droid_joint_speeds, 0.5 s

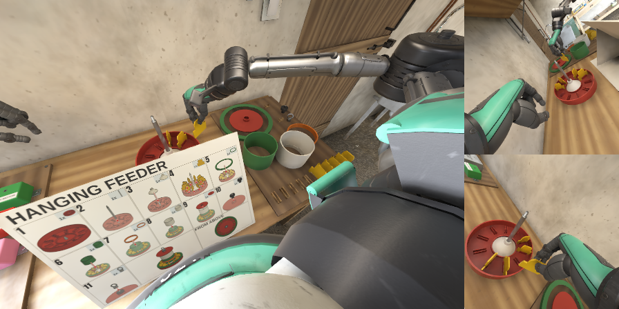R joints 97 68 -98 125 60 -51 45, 471 -156 186, 9 5 -99, 91 40 11, 0, tips 15 39 124, 25 52 126, 6 53 125, -10 42 56, -22 42 51. L joints 79 53 -68 69 131 -75 -71, 558 230 240, 6 -33 -94, -16 93 -34, 5, tips 15 -33 125, 16 -61 126, 6 -44 75, -10 -40 66, -22 -39 60. Torso joints 320. Base. Head -31 50. Camera 89 -40 518, 50 -33 -80, -52 -85 3

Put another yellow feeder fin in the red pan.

[-0.26, -0.58, -0.09, -0.33, -0.65, -0.37, 1.01, 1.00, 0.004, -0.001, -0.001, 0.000, 0.000, 0.000, 0.000, 0.000, 0.000, 0.001, 0.003, -0.001, 0.000, 0.000, 0.000, 0.00, 0.00, 0.00, 0.01, 0.00, 0.00, 0.01, 0.95, 0.000, 0.000, 0.000, 0.000, 0.000, 0.000, 0.000, 0.000, 0.000, 0.000, 0.000, 0.000, 0.000, 0.000, 0.000, -0.002, 0.000, 0.000, 0.000, 0.00, 0.00]
